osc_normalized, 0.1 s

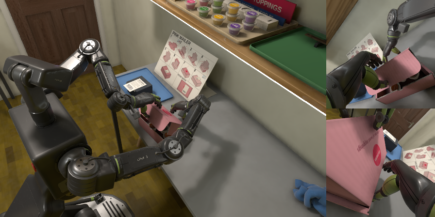R 597 -29 854, -4 9 -99, 0 100 9, 96, tips 15 -8 124, 21 103 125, 4 102 125, -13 103 122, -27 100 105. L 467 7 961, 38 1 -92, -92 0 -38, 56, tips 15 -11 125, 21 -81 126, 4 -82 125, -13 -82 121, -28 -84 109. Base. Camera -25 -697 1775, 45 58 -68, 79 -62 0

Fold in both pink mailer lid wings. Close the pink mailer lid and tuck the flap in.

[0.000, 0.000, 0.000, 0.000, 0.000, 0.000, -0.99, 0.000, 0.000, 0.000, -0.003, -0.009, -0.001, 0.000, 0.000, 0.000, 0.000, 0.000, 0.000, 0.000, 0.000, 0.000, 0.031, 0.001, -0.039, 0.008, 0.027, -0.003, -0.13, 0.000, 0.000, 0.000, 0.000, 0.000, 0.000, 0.000, 0.000, 0.000, 0.000, 0.000, 0.000, 0.000, 0.000, 0.000, 0.000, 0.000, 0.000]
